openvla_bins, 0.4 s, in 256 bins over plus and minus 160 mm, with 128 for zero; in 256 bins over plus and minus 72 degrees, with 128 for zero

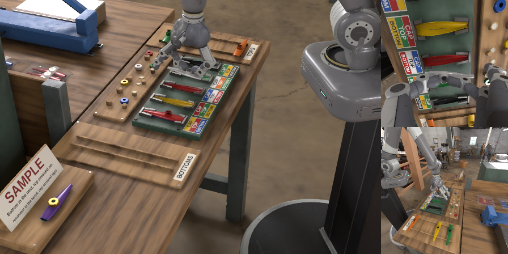R -4 -173 1760, -6 78 63, -87 -35 35, 13, tips 0 -21 158, 30 100 174, 0 16 160, -30 105 172. Base. Camera 976, 1 -80 -60

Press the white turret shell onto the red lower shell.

124 142 112 128 117 120 0 128 128 128 128 125 129 128 128 128 128 128 128 128 128 128
